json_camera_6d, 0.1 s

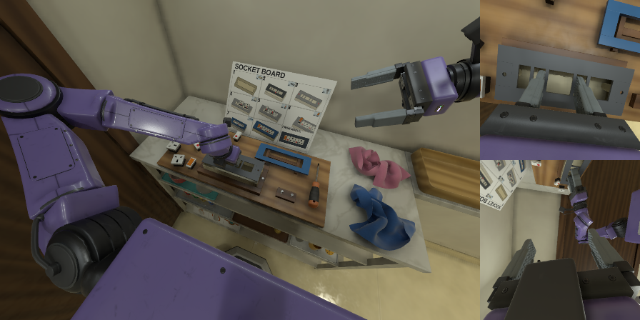R 261 -128 352, -85 5 52, -15 93 -34, 94. L -36 1 601, 14 26 96, 93 31 -22, 50. Base. Head 22 55. Camera 586, 0 -57 -82
{"right": {"position": [0.261, -0.128, 0.352], "rotation": [0.497, 0.368, 0.786, -0.150, 0.928, -0.340], "gripper": 0.094}, "left": {"position": [-0.036, 0.001, 0.601], "rotation": [0.352, -0.914, 0.202, 0.926, 0.309, -0.217], "gripper": 0.050}, "base": [0.000, 0.000, 0.000], "head": [0.383, 0.960]}

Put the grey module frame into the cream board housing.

{"right": {"position": [0.261, -0.128, 0.352], "rotation": [0.497, 0.368, 0.786, -0.150, 0.928, -0.340], "gripper": 0.094}, "left": {"position": [-0.036, 0.003, 0.603], "rotation": [0.352, -0.914, 0.201, 0.926, 0.309, -0.217], "gripper": 0.038}, "base": [0.000, 0.000, 0.000], "head": [0.383, 0.960]}
